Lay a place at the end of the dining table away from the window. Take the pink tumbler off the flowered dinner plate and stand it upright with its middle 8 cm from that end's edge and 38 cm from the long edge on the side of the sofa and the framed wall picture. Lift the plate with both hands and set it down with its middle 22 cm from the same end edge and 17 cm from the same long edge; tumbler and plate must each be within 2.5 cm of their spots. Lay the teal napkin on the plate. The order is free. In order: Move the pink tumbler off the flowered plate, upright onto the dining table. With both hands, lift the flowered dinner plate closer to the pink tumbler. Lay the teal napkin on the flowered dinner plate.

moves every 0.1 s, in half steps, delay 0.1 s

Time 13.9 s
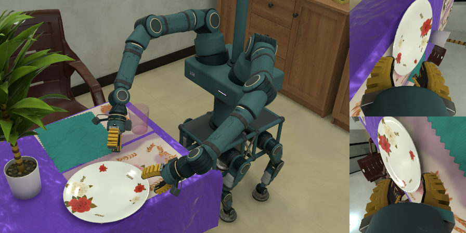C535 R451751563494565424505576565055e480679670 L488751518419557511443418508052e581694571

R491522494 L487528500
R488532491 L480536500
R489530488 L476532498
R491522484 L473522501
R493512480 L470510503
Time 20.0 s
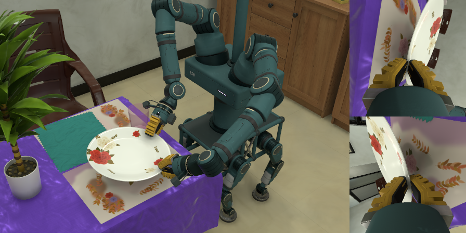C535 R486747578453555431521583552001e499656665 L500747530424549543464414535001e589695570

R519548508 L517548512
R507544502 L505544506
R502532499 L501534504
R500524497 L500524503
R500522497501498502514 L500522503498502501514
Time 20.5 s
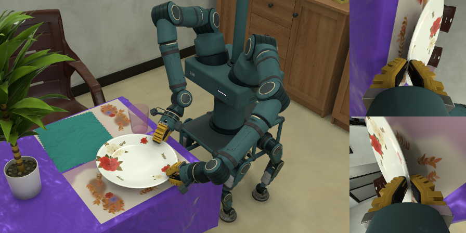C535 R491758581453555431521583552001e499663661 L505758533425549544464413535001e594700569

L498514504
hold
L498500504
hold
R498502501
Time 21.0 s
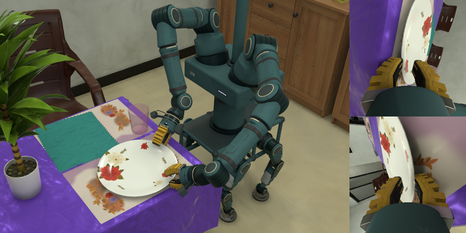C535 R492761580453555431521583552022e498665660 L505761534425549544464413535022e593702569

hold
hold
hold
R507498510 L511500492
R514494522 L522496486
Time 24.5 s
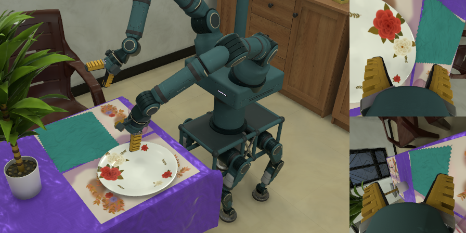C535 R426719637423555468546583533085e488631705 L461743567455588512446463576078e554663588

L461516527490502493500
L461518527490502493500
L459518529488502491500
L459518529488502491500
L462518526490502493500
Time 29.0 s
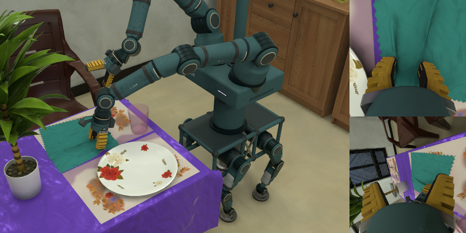C535 R426719637423555468546583533085e488631705 L429766590475596485447500585047e517689619

L500502500500500500490
L500502500500500500490
L500502500500500500490
L500502500500500500490
L500502500500500500492
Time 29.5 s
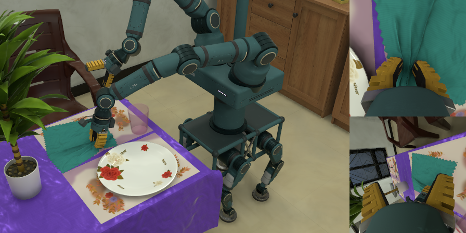C535 R426719637423555468546583533085e488631705 L429766590475596485447500585023e517689619

hold
hold
L500502500500500500492
L500502500500500500492
L500502500500500500495
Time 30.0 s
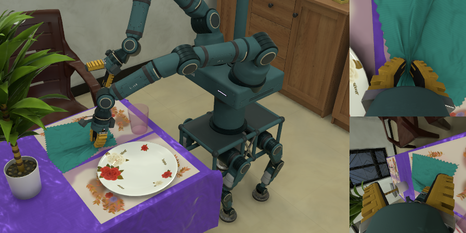C535 R426719637423555468546583533085e488631705 L429766590475596485447500585010e517689619

L500500500500500500495
hold
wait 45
L500498500
L503484500
L504464499
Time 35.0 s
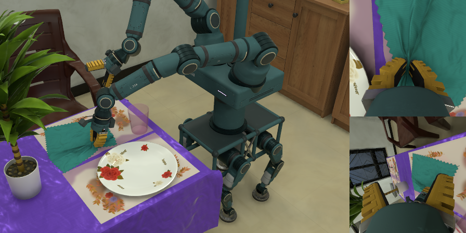C535 R426719637423555468546583533085e488631705 L429766590475596485447500585005e517689619

L508440497
L510432497
L509438498
L507454500
L503478500
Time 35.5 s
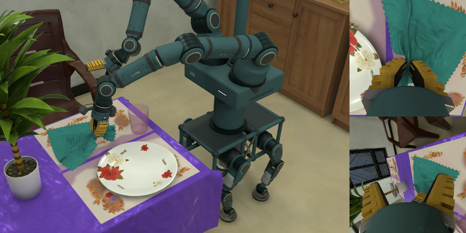C535 R426719637423555468546583533085e488631705 L431751590475596485447500585005e520677617

L500492500
hold
hold
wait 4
L505484494502500499500
L511464484502500496500
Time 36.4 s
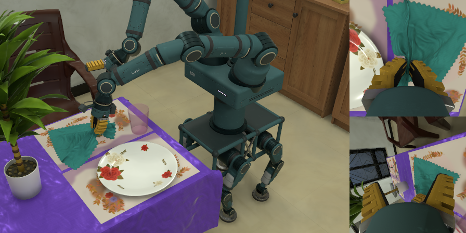C535 R426719637423555468546583533085e488631705 L432749589475596485447500585005e521675617

L519442473504498495500
L528430464505496494500
L540432450505494494500
L550448444506496491500
L563468437506496491500
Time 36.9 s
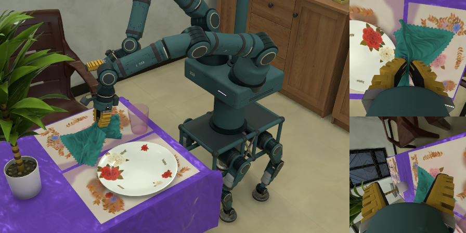C535 R426719637423555468546583533085e488631705 L439733580481597488445500583005e526668613

L569484432506496491500
L575496430507494492500e543488455
L572504436507494492500e543494457
L576512435506496491500
L577522439504496492500
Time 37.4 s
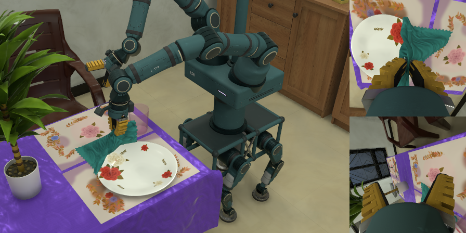C535 R426719637423555468546583533085e488631705 L457731562489599492441499581005e536664603

L577536446
L575546453
L572556463502500499500
L570564470
L562562476
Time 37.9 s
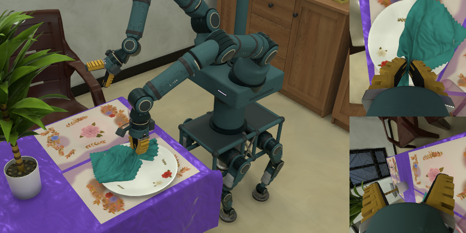C535 R426719637423555468546583533085e488631705 L477742549492599494440500580005e547662594

L551554478
L543546480
L537538482
L532534486
L532534486
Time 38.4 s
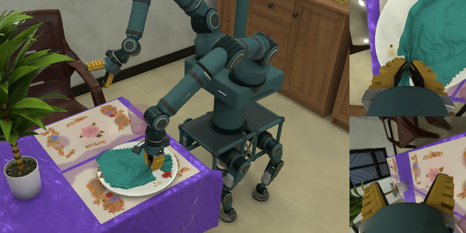C535 R426719637423555468546583533085e488631705 L488754543492599494440500580005e553665588

L528530484
L524528485500500500540
L514516492500500500540
L506504498500500500540
L500498500500500500537
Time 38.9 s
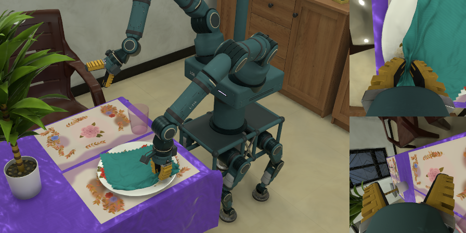C535 R426719637423555468546583533085e488631705 L495762540492599494440500580020e556668585

hold
hold
hold
hold
L501482502
L501458502
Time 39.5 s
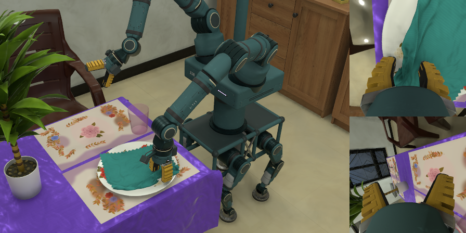C535 R426719637423555468546583533085e488631705 L495761540492599494440500580048e556668585

L504430502
L511412502500500500510
L524402502
L536398498500500500530
L548410497e554444514
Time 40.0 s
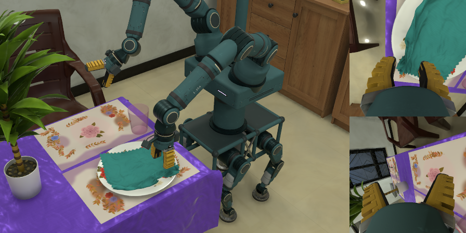C535 R426720637423555468546583533085e488631705 L497745540492599494440500580048e561655589

L554426494500500500513
L545446493
L531462494
L516484498
hold
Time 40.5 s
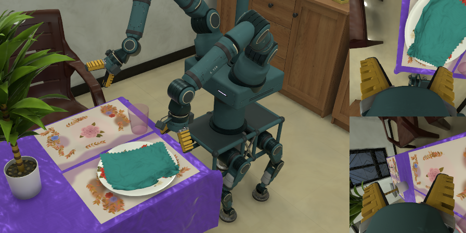C535 R426719637423555468546583533085e488631705 L509724539491599493440500580087e573643592

L500500500
hold
hold
hold
hold
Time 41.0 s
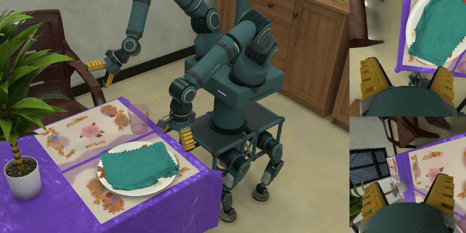C535 R426719637423555468546583533085e488631705 L510724539491599494440500580087e574643592

hold
hold
hold
hold
hold
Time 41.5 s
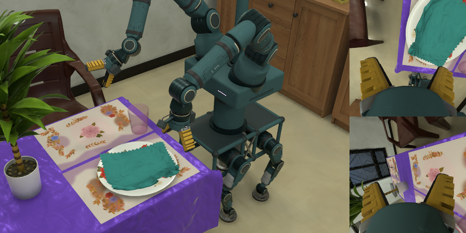C535 R426719637423555468546583533085e488631705 L510724539491599494440500580087e574643592

done
